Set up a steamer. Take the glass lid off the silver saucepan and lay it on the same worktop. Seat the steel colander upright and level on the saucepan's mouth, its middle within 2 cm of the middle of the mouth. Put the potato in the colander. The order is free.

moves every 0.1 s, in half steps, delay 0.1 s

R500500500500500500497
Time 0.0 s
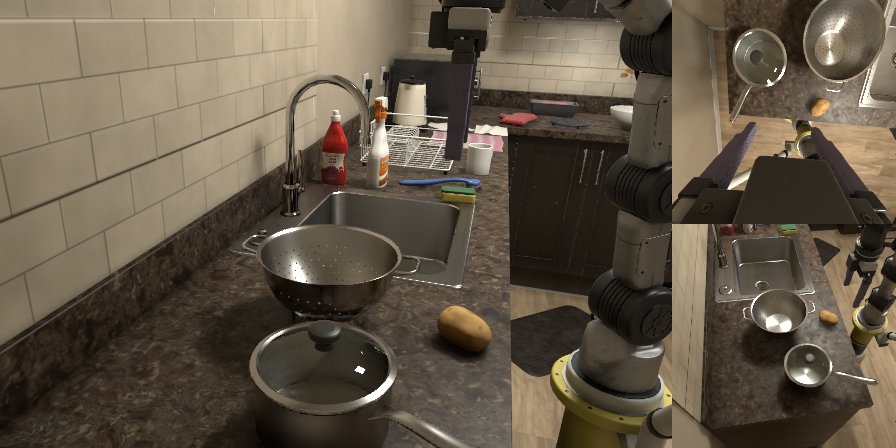C522 R536537400500600500528500596080e598507419

R493508497500500502500
R482522492501502506493
R467542483504506509500
R454562477505508513493
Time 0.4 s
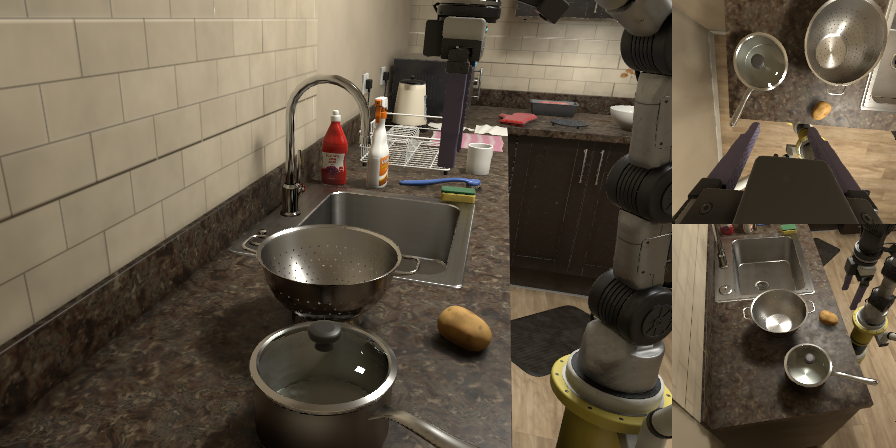C522 R533541399497600501529500596070e599507419

R443574472506508517500
R438578471508510519497
R436580469506510519500
R436580469506510519500
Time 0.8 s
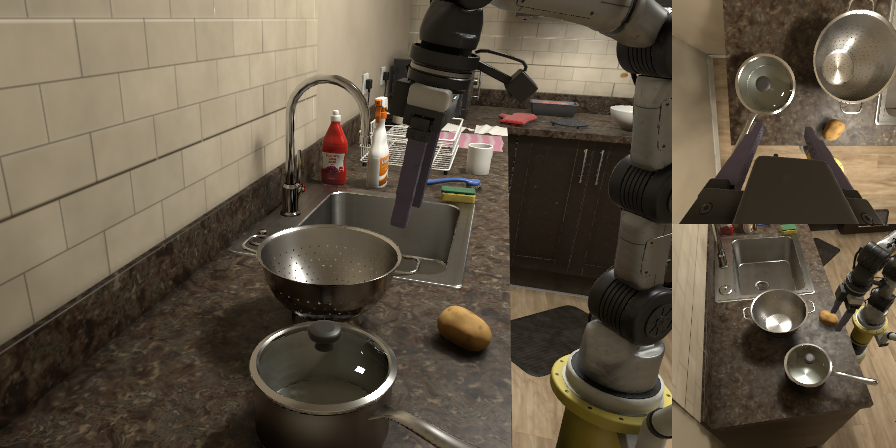C522 R520557393485599507536499593060e596507416

R438578471506510519500
R441574472506508519500
R452560478505506515500
R468542485503506512500
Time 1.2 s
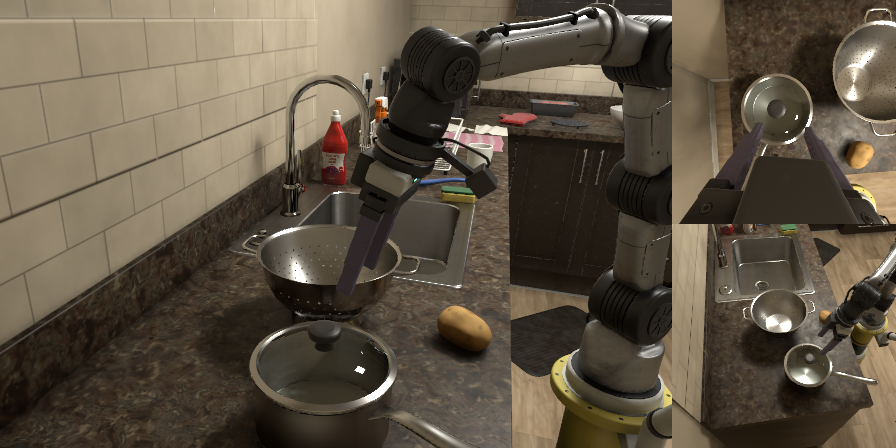C522 R507574387473595514542499591060e590510412

R481522490
hold
hold
R500500500
hold
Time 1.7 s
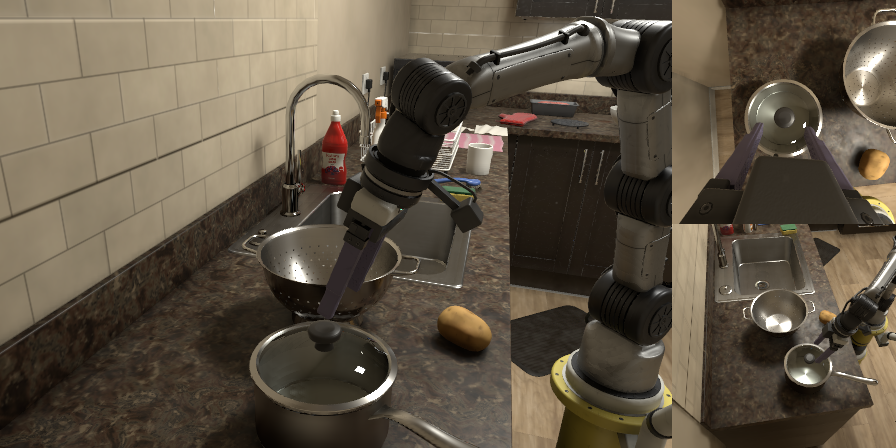C522 R503578385469594515544500590060e587511409

R498504502
R493518506
R487536507
R481550508
R479556509
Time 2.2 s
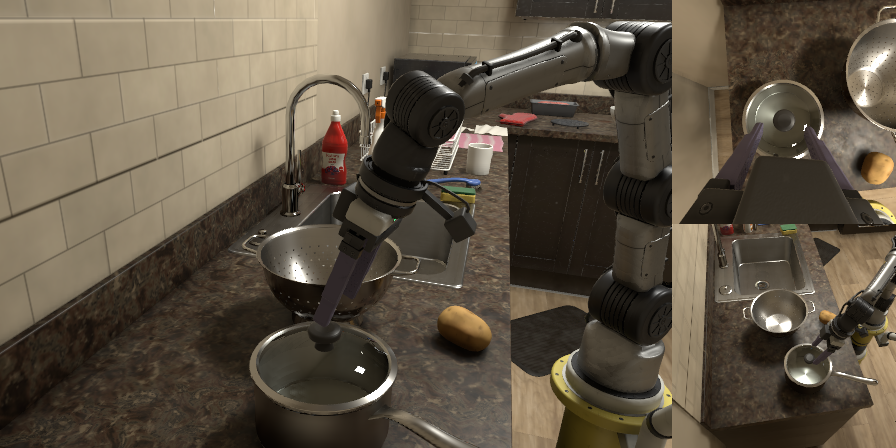C522 R502583386469594515544500590060e585512409

R483548508
R489534507
R495518503
hold
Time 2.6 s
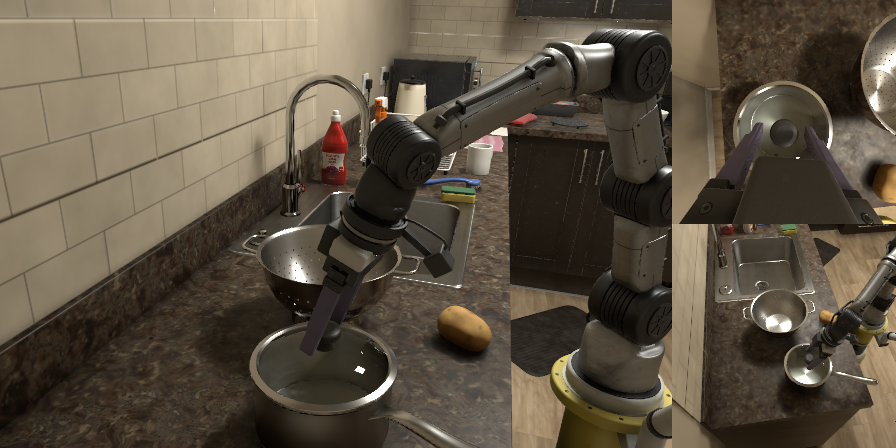C522 R498593387469594515544500590060e581514408

hold
R500500498500500500460
R500500498500500500460
R500500500500500500460
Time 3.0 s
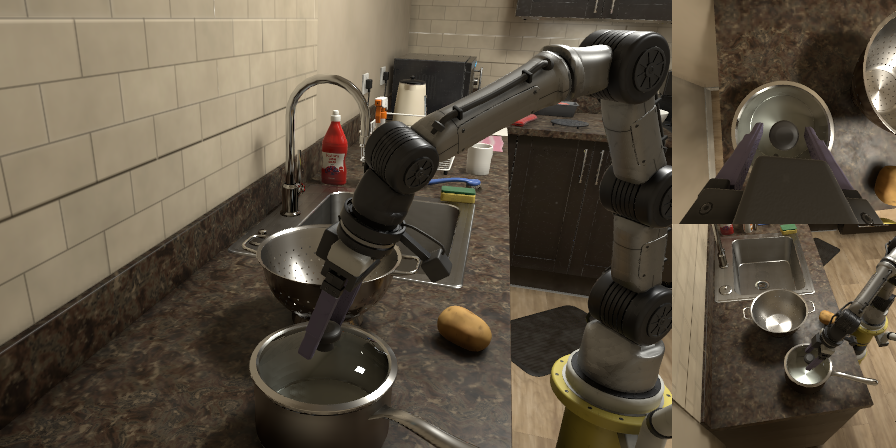C522 R498594387469594515544500590057e580514408

R500500500500500500460
R500500500500500500490
R500500500500500500490
R500498500500500500490
R500488500
R500476500
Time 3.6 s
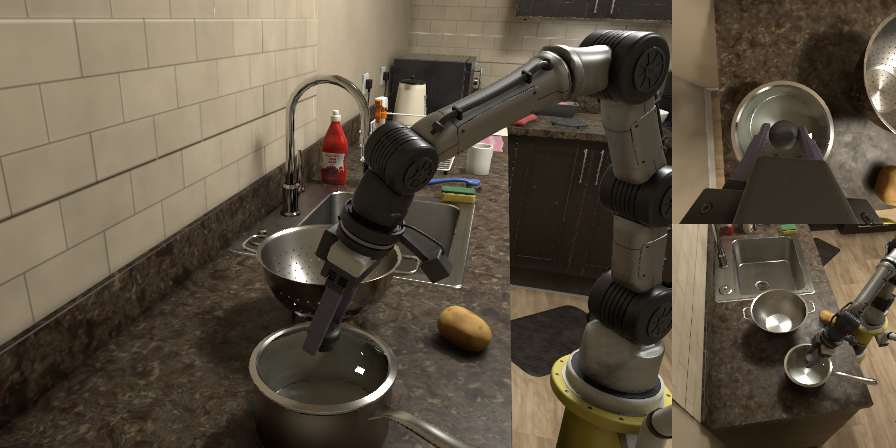C522 R498593387470594515544500590040e580514408

R500462500
R500456500
R500462500
R500474500
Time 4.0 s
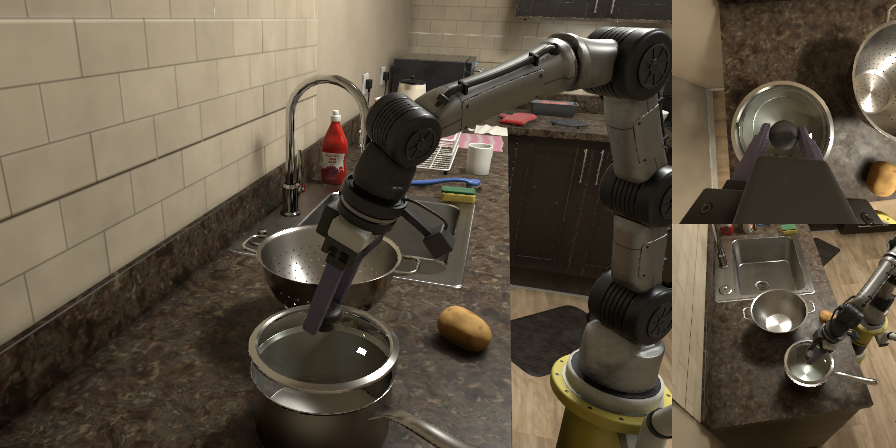C522 R498587387470594515544500590040e582513409

hold
hold
hold
hold
R486496509
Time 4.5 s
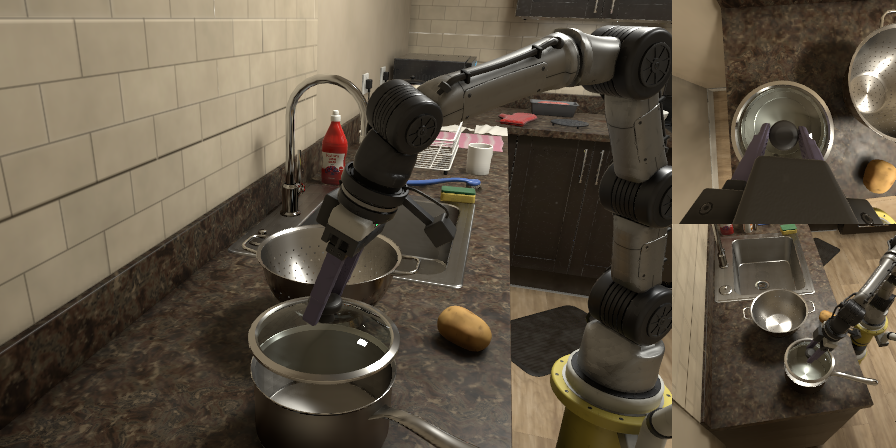C522 R498584387470594515544500590040e582513409

R466494520
R443494531
R425494541500500502500
R412492548
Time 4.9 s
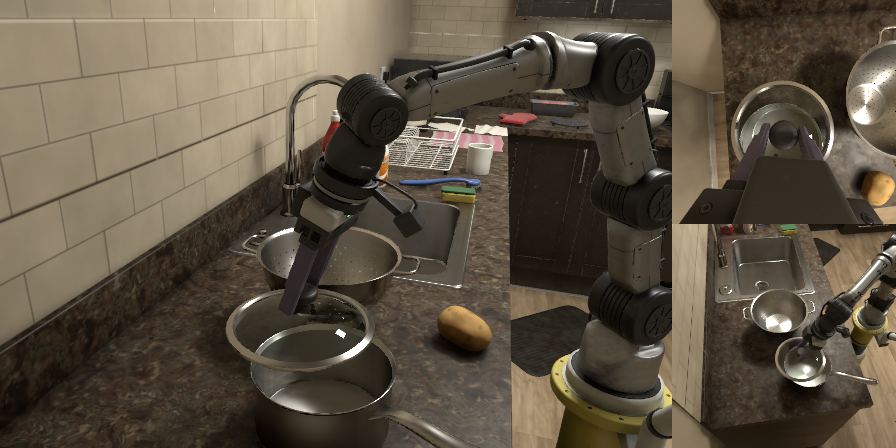C522 R489583393470594515544500590040e577515409

R409492551
R409494551
R409500551
R411516551
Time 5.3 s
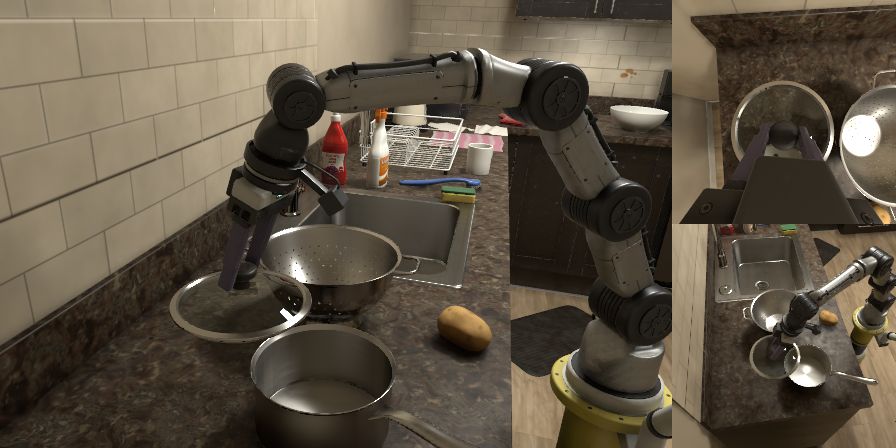C522 R469582404470594515544500590040e561522410

R418536545
R434560535
R454582525
R476592513
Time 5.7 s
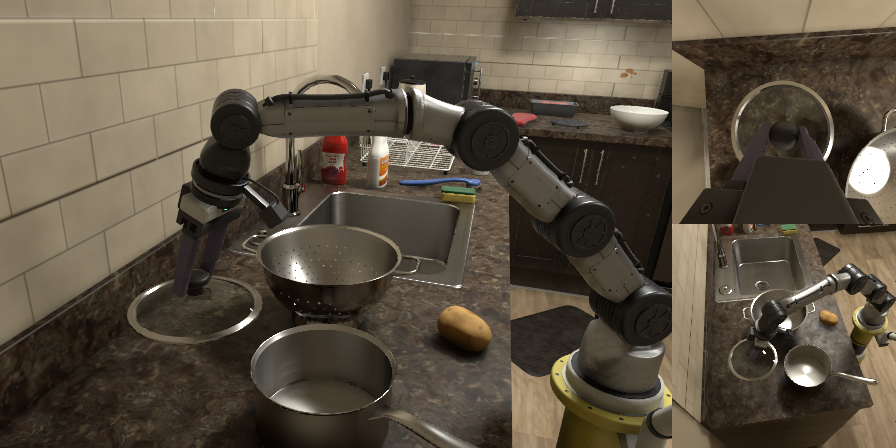C522 R452592413469594515544500590040e545535413

R491592506
R498572500
R502552500
R502534498
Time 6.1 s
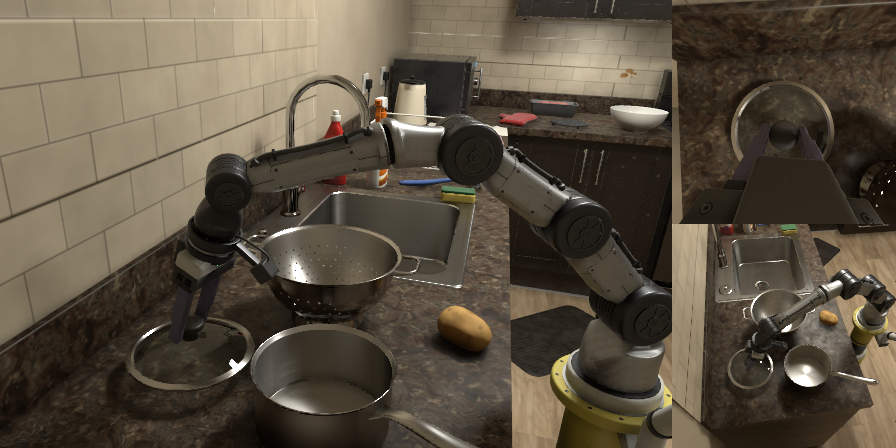C522 R450611414469594515544500590040e541540414

R502524498
R502510500
hold
R500500500
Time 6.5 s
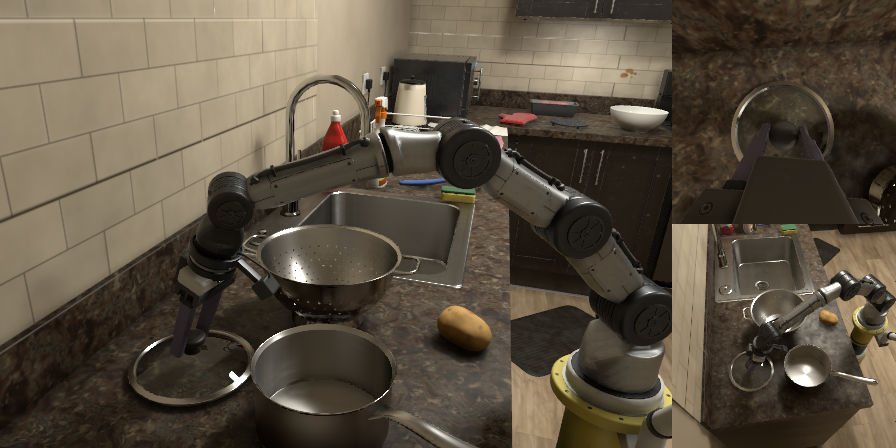C522 R450615414469594515544500590040e540541413

hold
hold
hold
R500502500500500500520
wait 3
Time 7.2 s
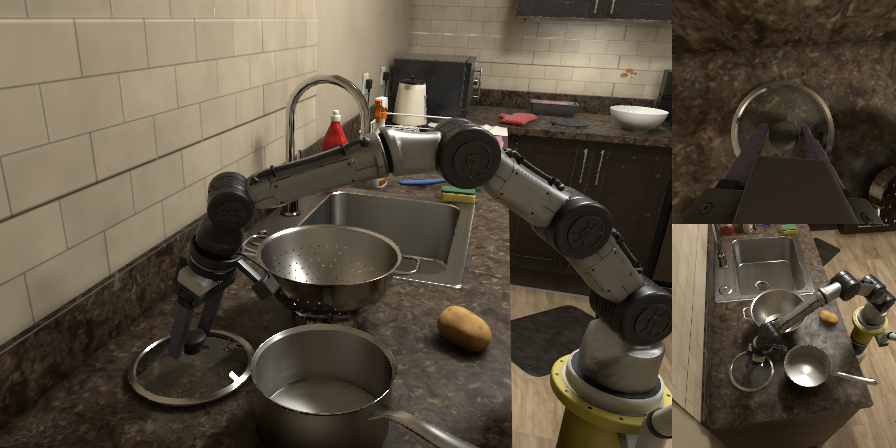C522 R450615414469594515544500590056e540541413

hold
hold
R505482497
R515462495
R528438496496502499500
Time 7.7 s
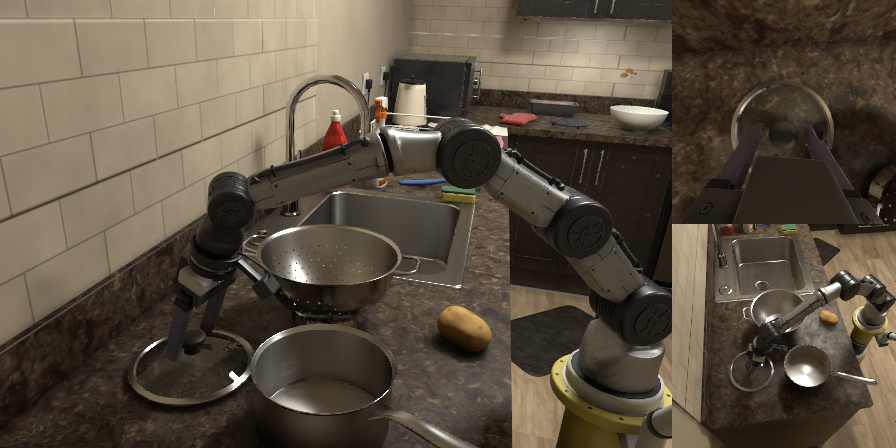C522 R451614414469594515544500590060e541541413

R539422502491506496500
R550416513487506497500
R562422523487506497497
R569432536487506495500
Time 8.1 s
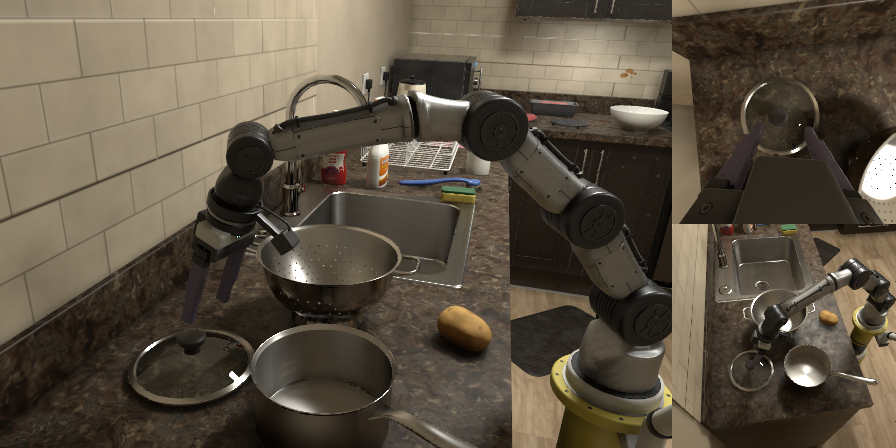C522 R459598414471595510547505588060e549531416

R572444547487506495493
R575456559487506497500
R576468565487506497495
R575480569489506494500
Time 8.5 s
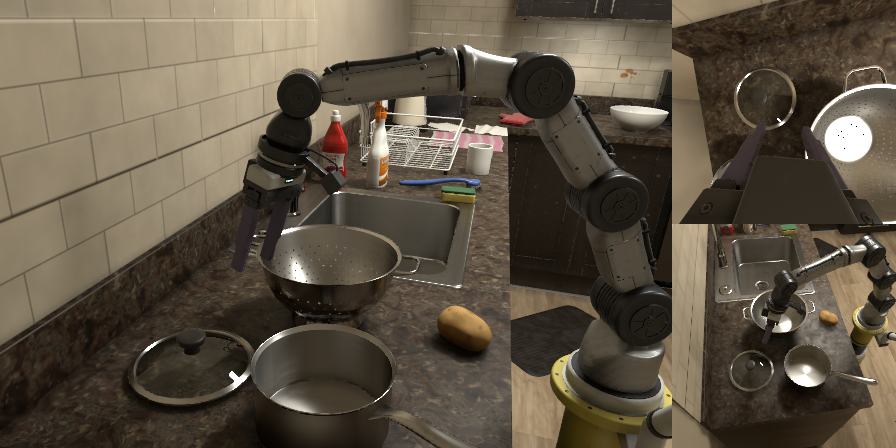C522 R475585425473596502551513585053e564520423

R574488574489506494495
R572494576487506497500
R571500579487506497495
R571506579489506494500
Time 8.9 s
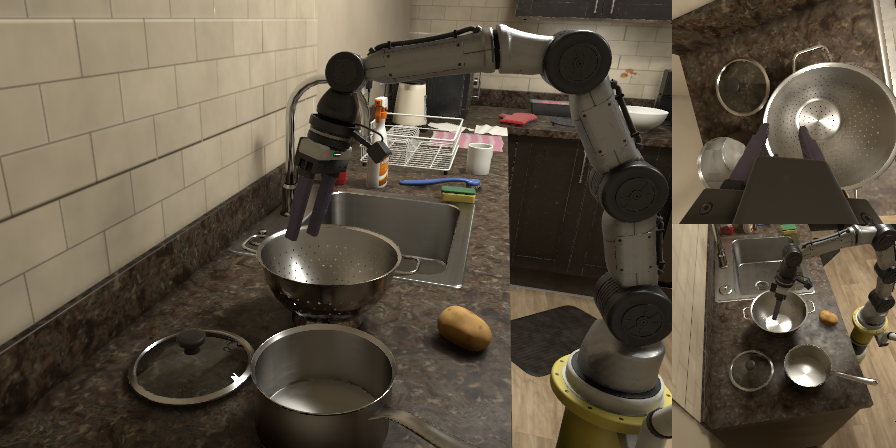C522 R491582441475597493555520581043e577514430

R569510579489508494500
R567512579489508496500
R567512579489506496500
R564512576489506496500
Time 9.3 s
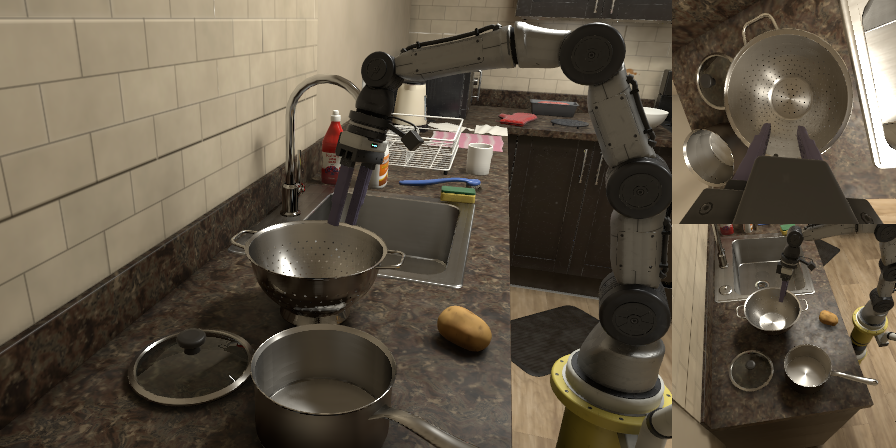C522 R506584458477596485560526576038e585512436

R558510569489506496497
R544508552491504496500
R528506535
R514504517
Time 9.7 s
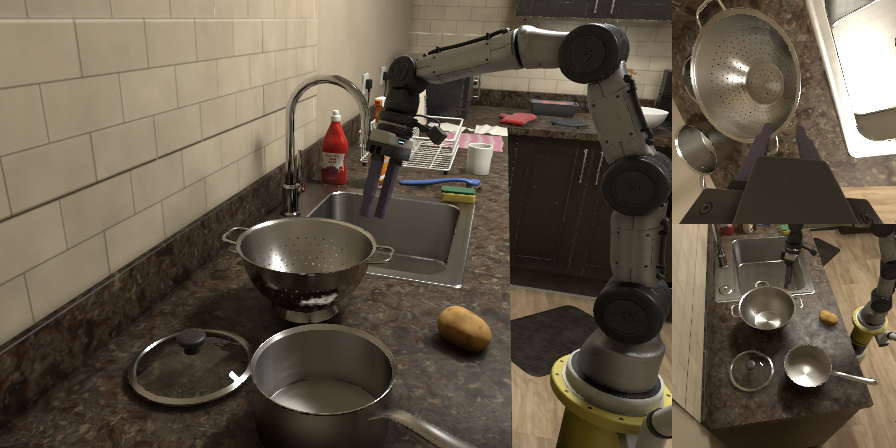C522 R519586473479595477564531571035e588512442

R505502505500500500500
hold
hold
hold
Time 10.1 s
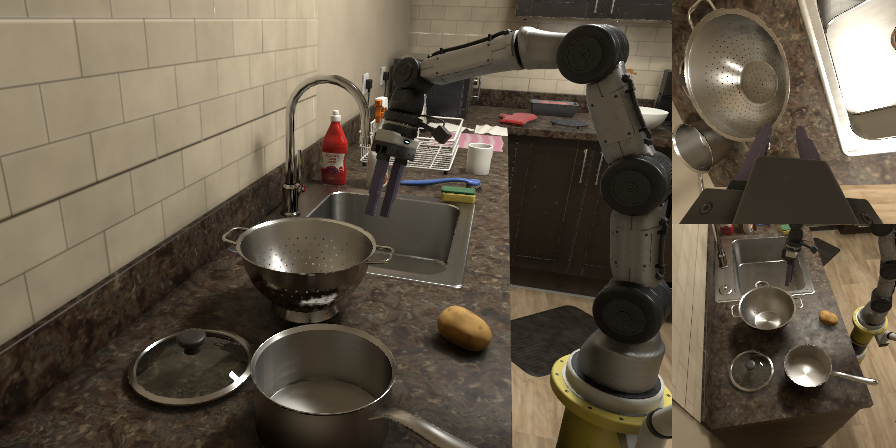C522 R521586475479595477564531570035e588513443

hold
R484502512
R467506526
R452526531
R443546529
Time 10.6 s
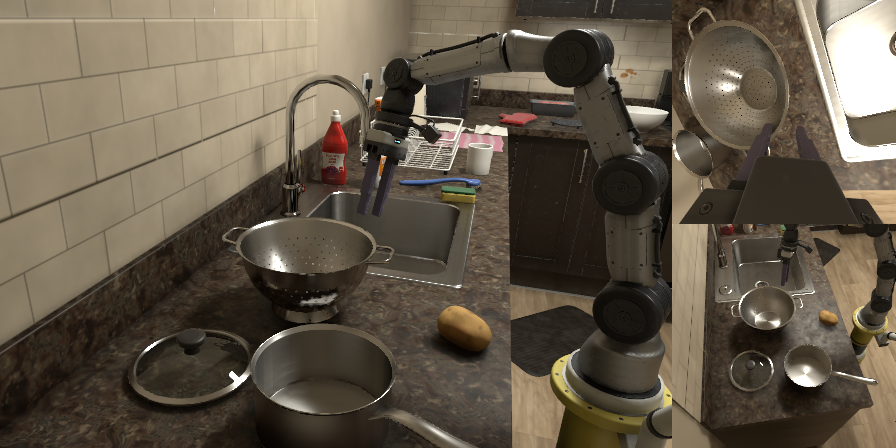C522 R516588479479595477564531570035e585514446

R457560512
R476562493500500500500
R487554489
R492538492
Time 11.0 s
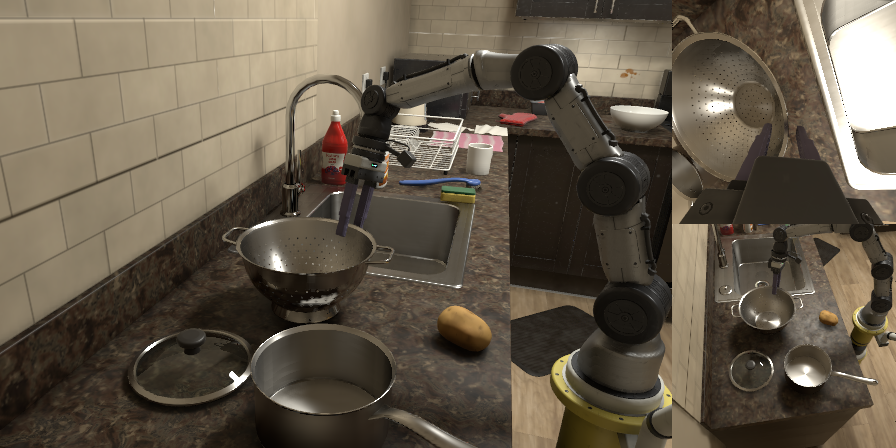C522 R508599481479595477564531571035e576520451

R495520495
hold
hold
R500498500500500500465
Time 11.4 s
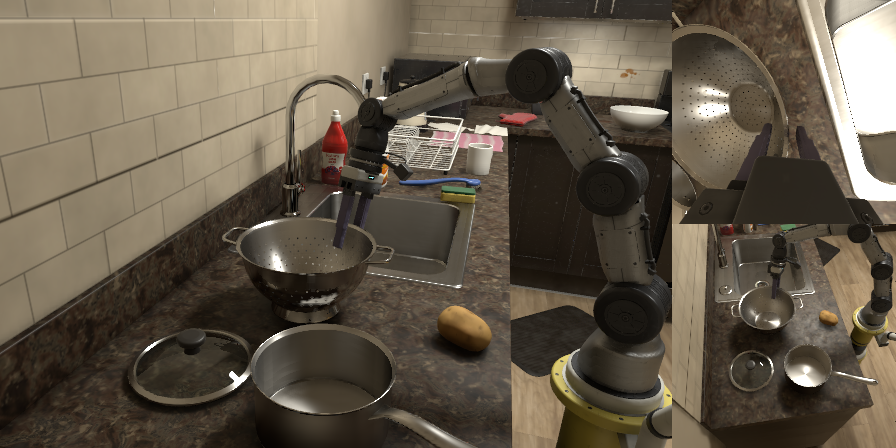C522 R507604480479595477564531571035e574521452

hold
R500500500
hold
hold
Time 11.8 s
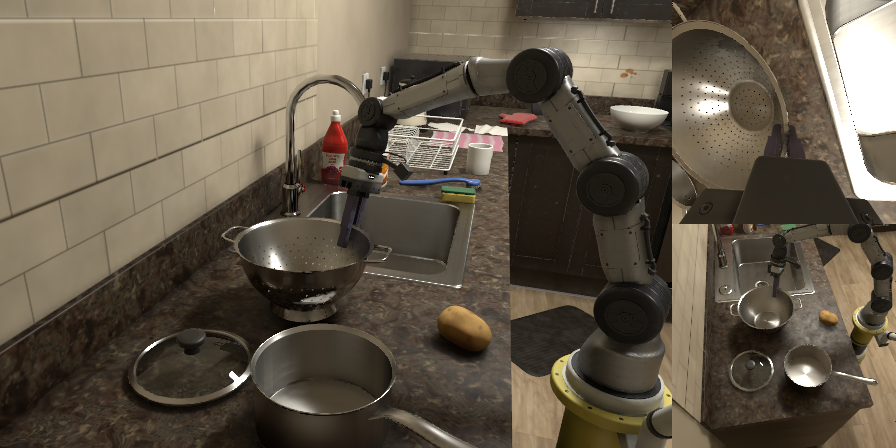C522 R507604479479595477564531571008e574521452

hold
R500498500
R500486500
R500468500
R498446498
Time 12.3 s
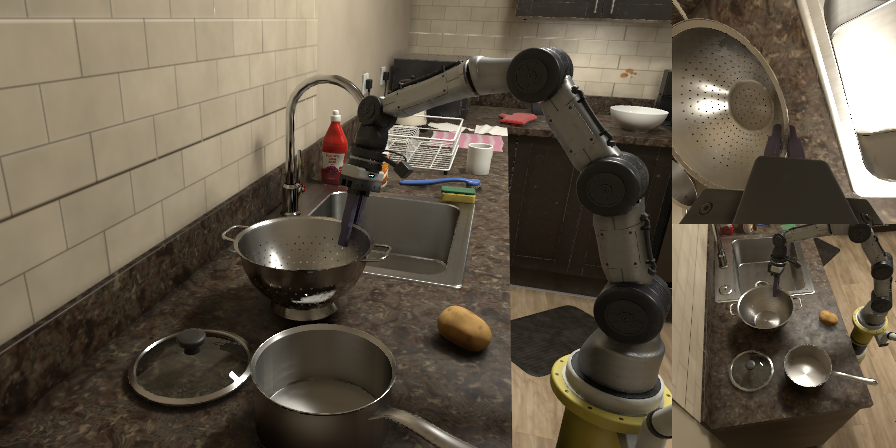C522 R507602480480595478564530571008e574521451

R500434500
R500442500
R500460500
R500478500
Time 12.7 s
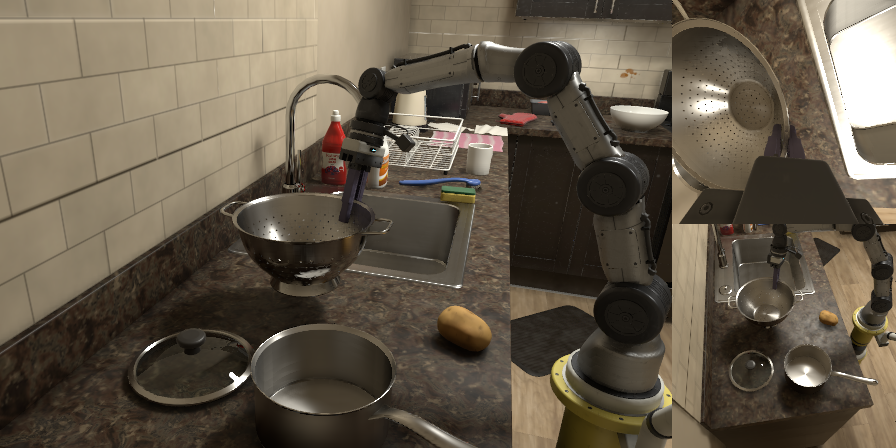C522 R507591479480595478564530571008e576519450

hold
hold
R502484491
R506470480497500505500
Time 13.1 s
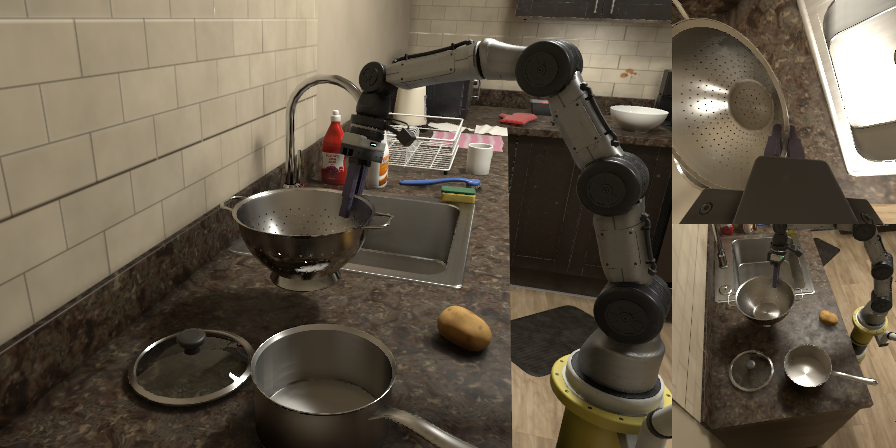C522 R507589479480595478564530571008e577518450

R511460457
R514458435
R514460417
R512466407
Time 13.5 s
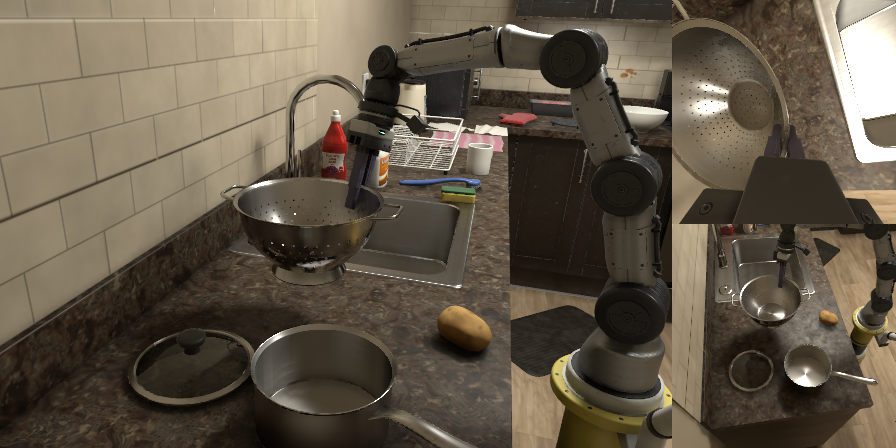C522 R510581468479595478564531571008e582514443

R511472403
R511474403
R511476401498500502500
R511476401
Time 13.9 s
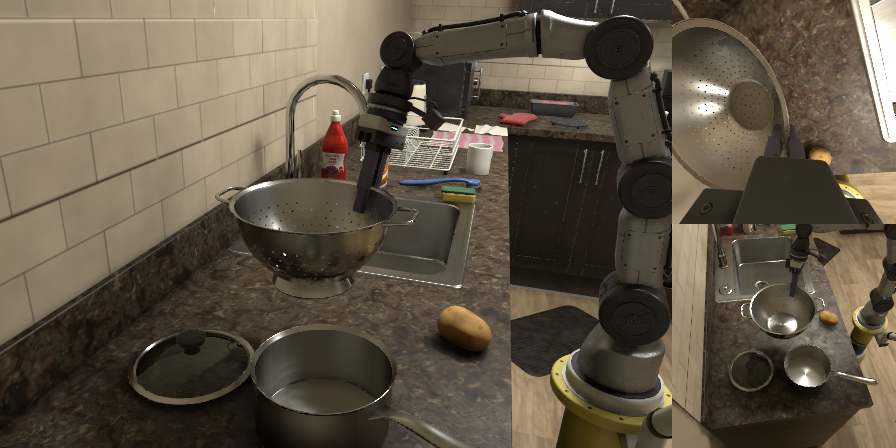C522 R513575447479595478564531571008e591510432

R511476403
R511476403
R509484402
R509496404497500505500
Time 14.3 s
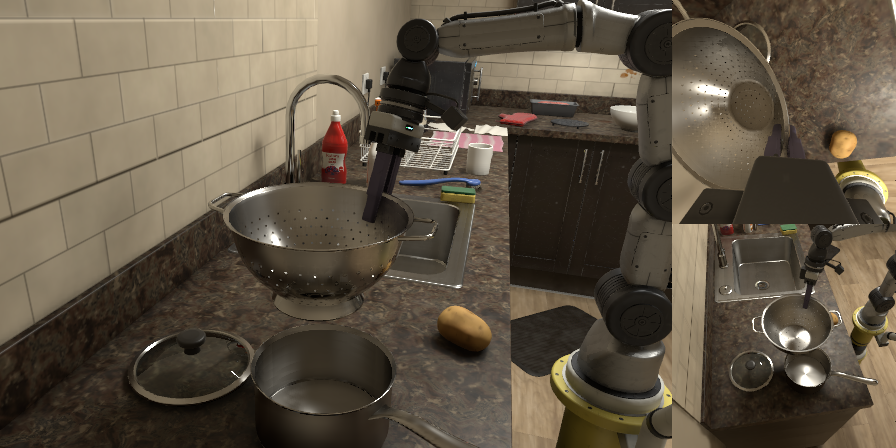C522 R515570425478595479564530571008e599508425

R509522412
R508548425
R505570450
R502576473
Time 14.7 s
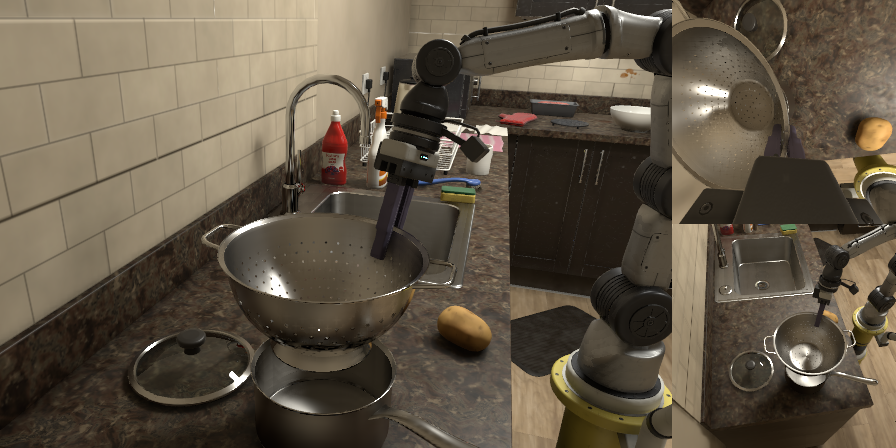C522 R517578407477595479564531571008e604508422

R502562489
R500544498
R498530500
R500520500
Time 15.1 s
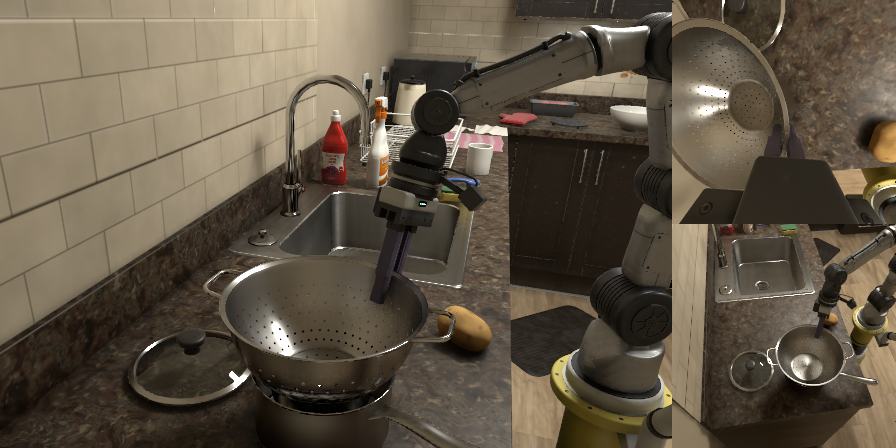C522 R517591405477595478564532570008e601509422

R500510500
hold
hold
R500500502502500500526
hold
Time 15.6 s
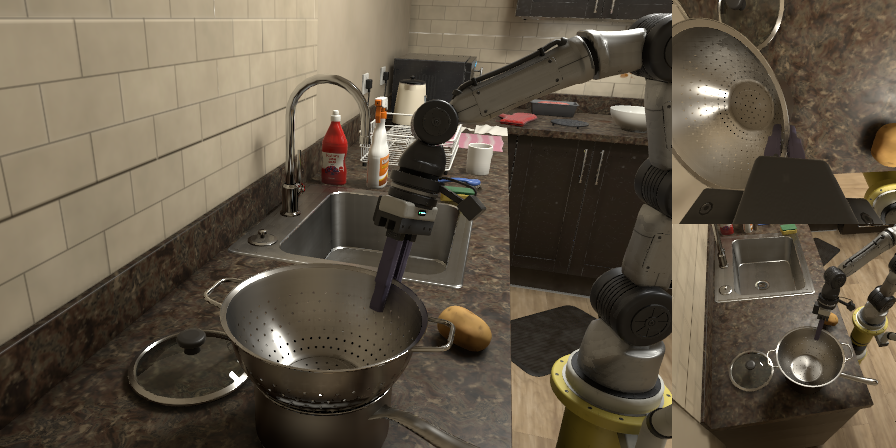C522 R517593405477595478563532571008e600509422

R500502500
hold
hold
hold
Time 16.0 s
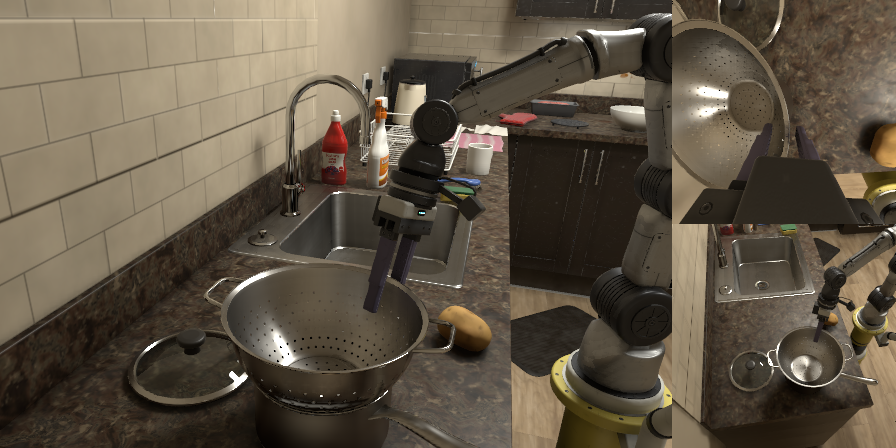C522 R517593405477595479563531571034e600509422

R506484501
R513464503
R522440507503502495500
R534426513507506492505
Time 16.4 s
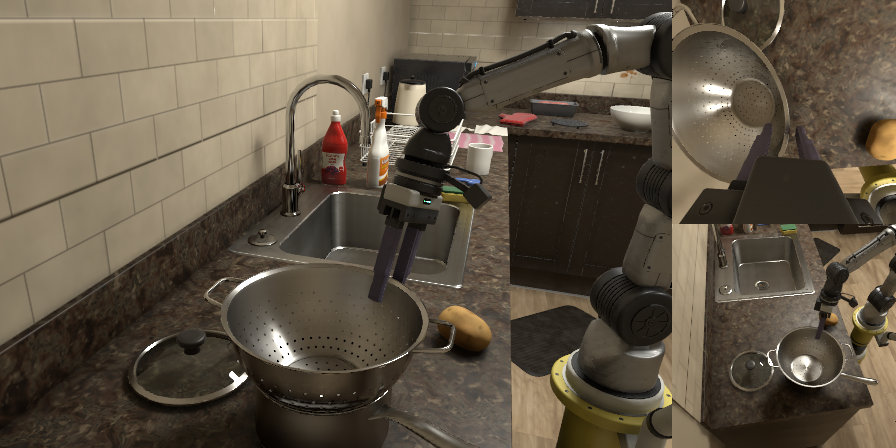C522 R519589405477595479563531571034e603508422

R549424526508506490500
R562434538508506488516
R569470550508508488500
R573512560508508490515
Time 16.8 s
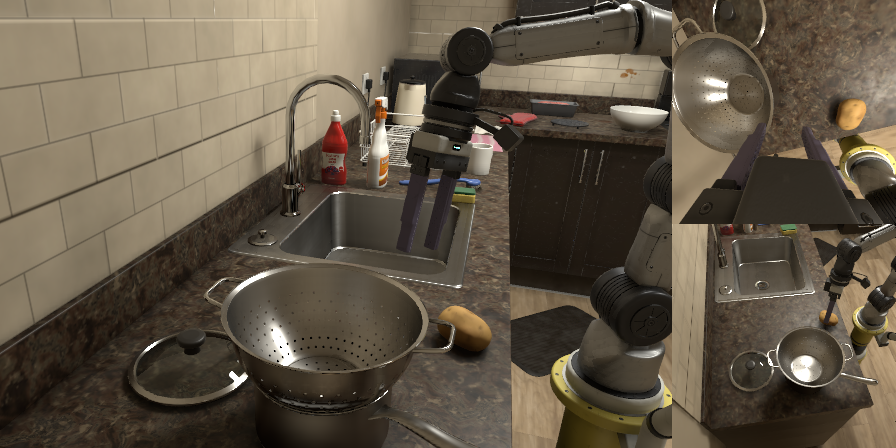C522 R531572412483598485569522569052e612507423

R569544562510506488500
R561562560510506488514
R553572556510506488500
R551576552510506490500
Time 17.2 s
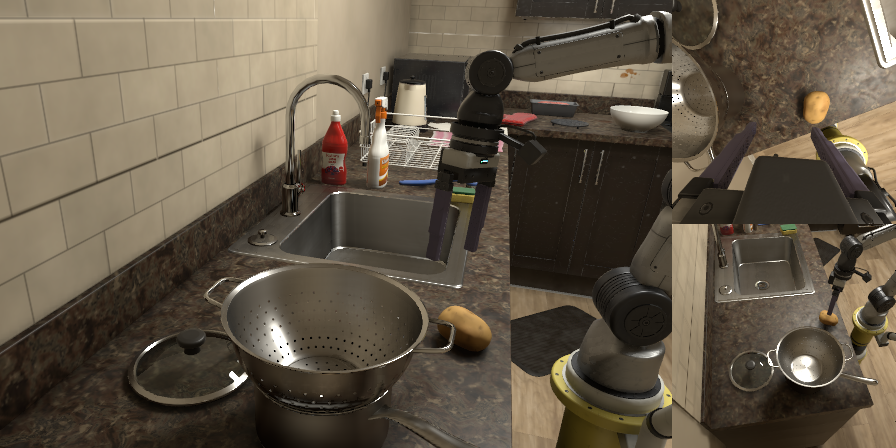C522 R545583425491599492574512566080e621508422

R545576547510506490500
R537572539508506490500e487496499
R524558525507506492500
R513540511
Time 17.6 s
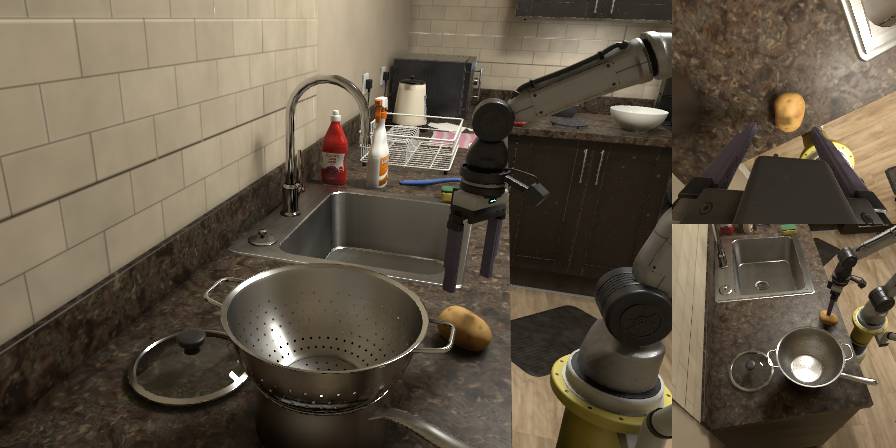C522 R554598434498600498577503564080e621508420

R505520505
R500506502502500500500
hold
hold
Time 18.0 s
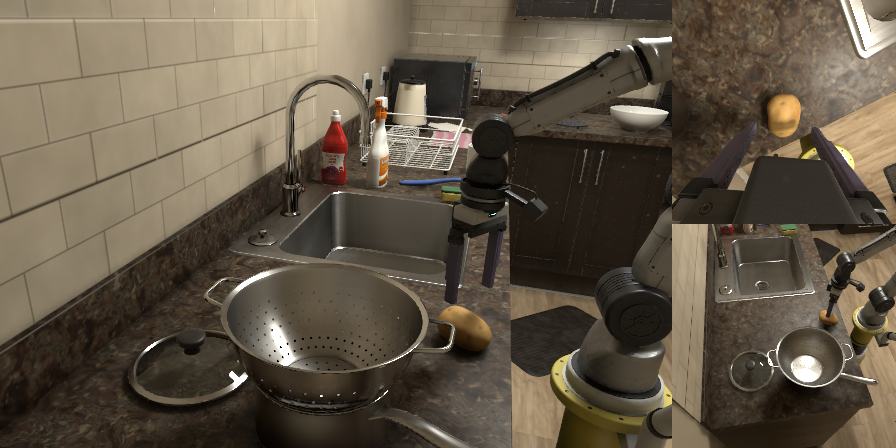C522 R555603436500600500578500563080e619508421

R500512498500498500500
R500530498500494500500
R500550500500494498500
R500562500500494500500
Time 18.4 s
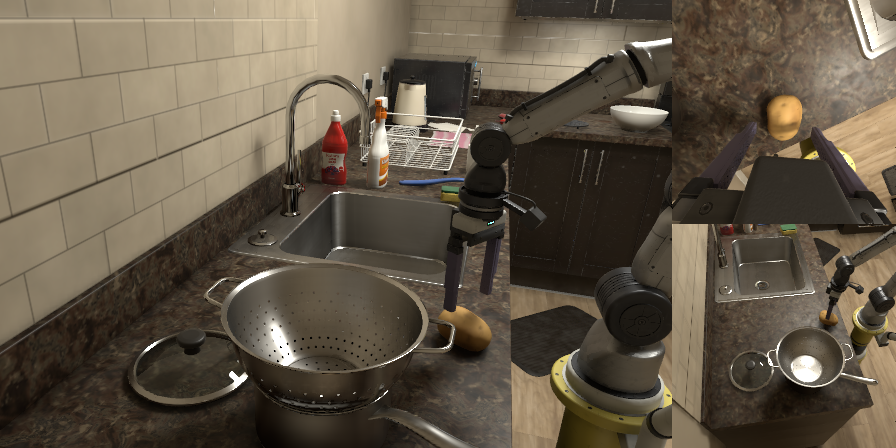C522 R555608436500600500576500565080e617508421

R500560498
R500550498
R500538500500500500500
R500528500
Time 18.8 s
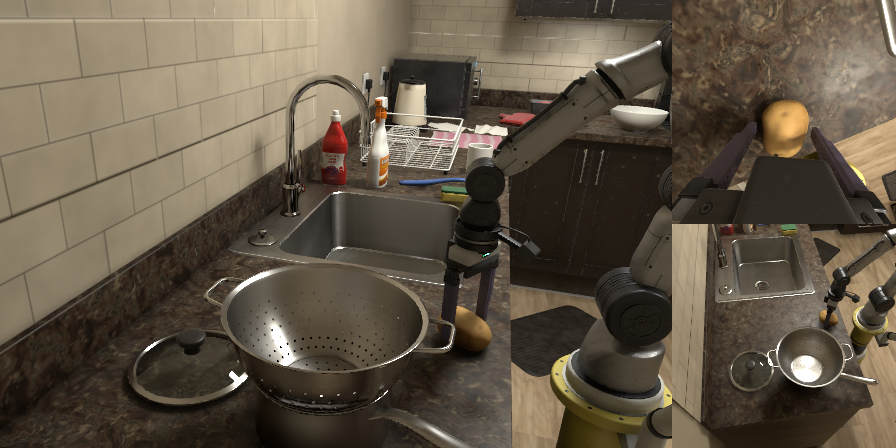C522 R555620436500600500575500566080e609509423

R500516500
hold
hold
R500500500500500500460
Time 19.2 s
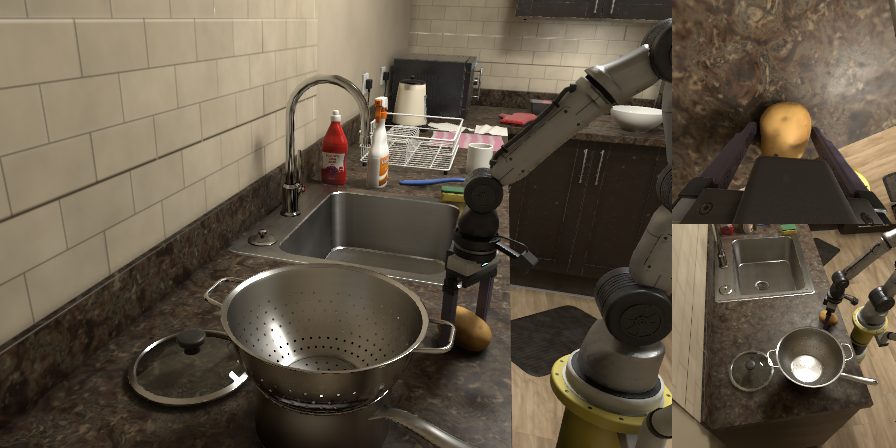C522 R555623436500600500575500566080e606510424

R500500500500500500460
R500500500500500500460
R500500500500500500490
R500498500500500500490
R500484500500500500490
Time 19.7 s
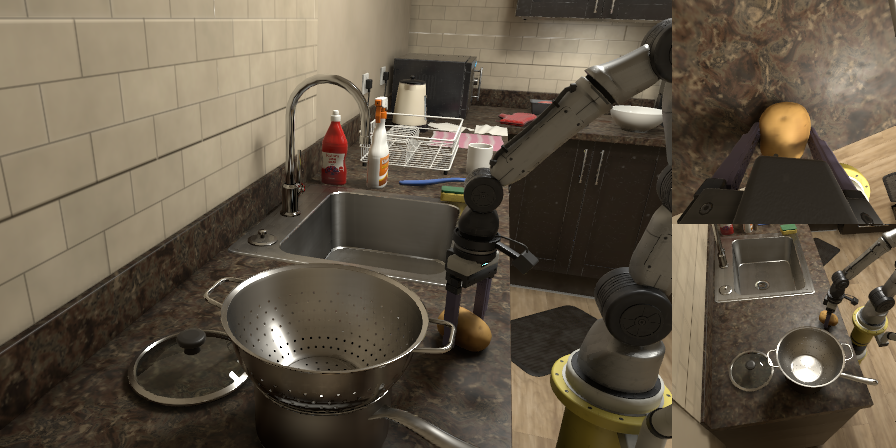C522 R555623436500600500575500566064e606510424

R500464500
R500446500
R500434500
R498442500
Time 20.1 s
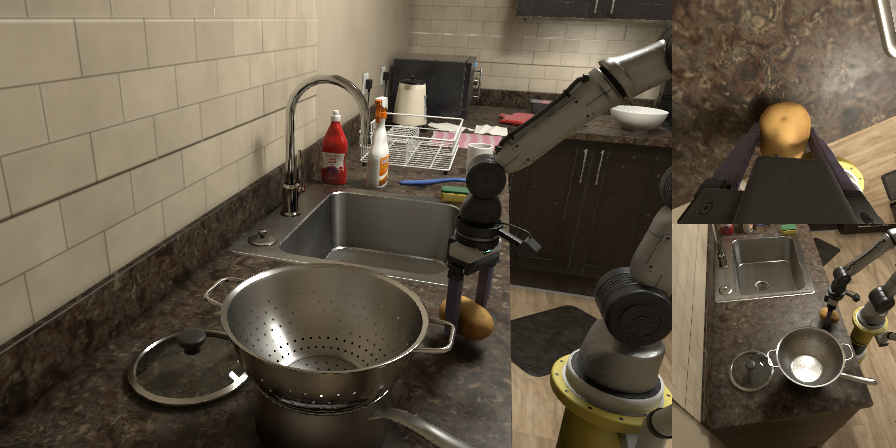C522 R555616436500600500575500566064e612509423

R500460500
R500480500
hold
hold
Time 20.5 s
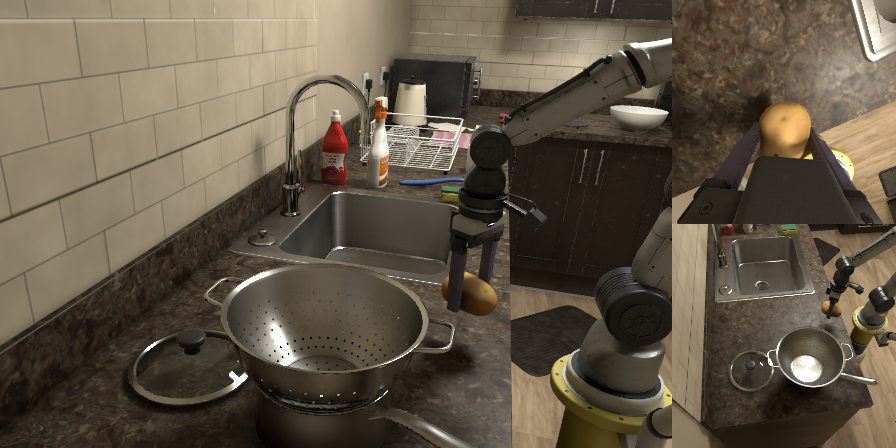C522 R555607436500600500575500566064e617508421

R495482495
R487462487
R471444472
R457434456500498500500
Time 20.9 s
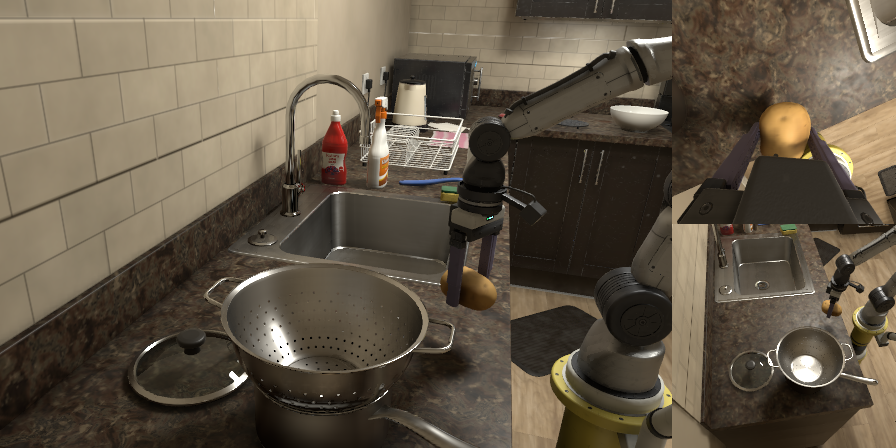C522 R554603434500600500575500566064e618508421

R447432446
R442434441
R439436438
R437438436498498500500
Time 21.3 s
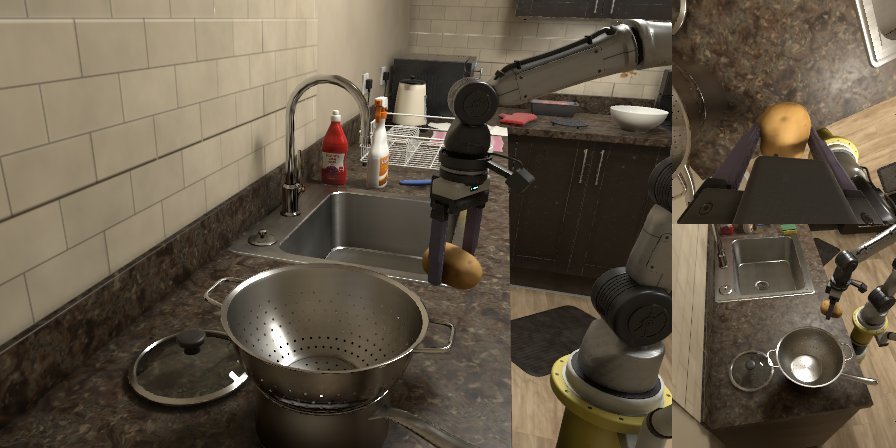C522 R543588423500600501574499567064e613507423

R434442435
R432448433
R427462430
R425482431498498500500
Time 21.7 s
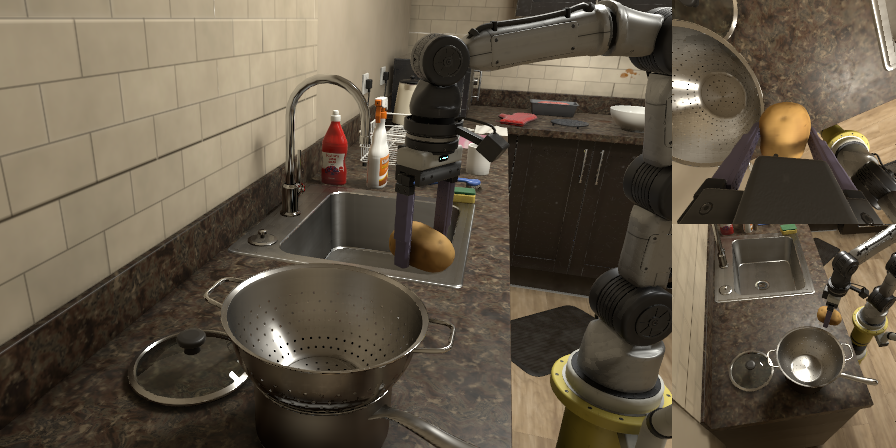C522 R528575409500600500574500568064e600507421

R424514435
R427544440
R436568453
R447584465500498502500
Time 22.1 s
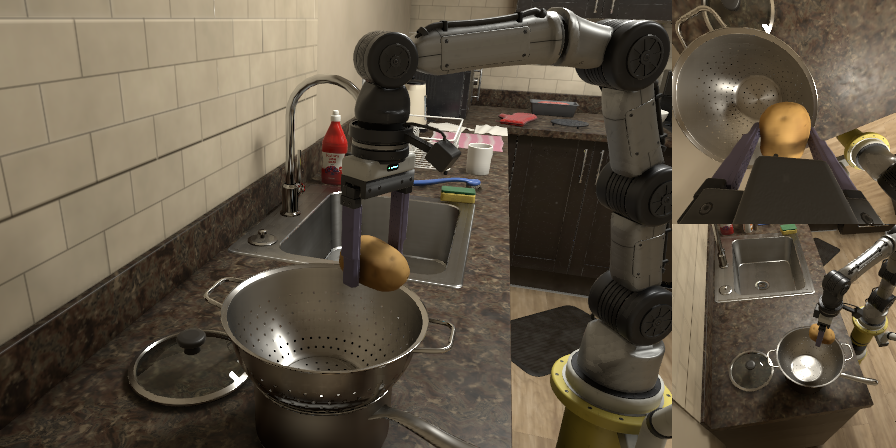C522 R512577394501600500573500568064e581512414

R457592475
R466590483
R477572491
R487550495
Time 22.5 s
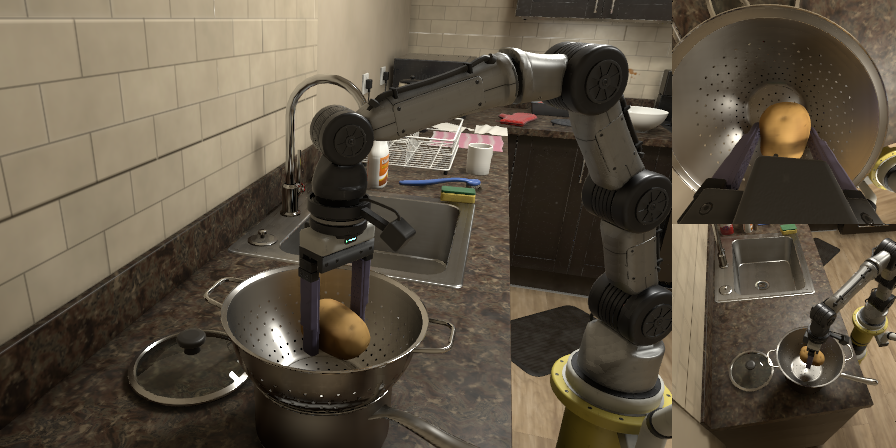C522 R502597388500600500573500569064e569518409

R491534496
R493524497
R496512499
hold
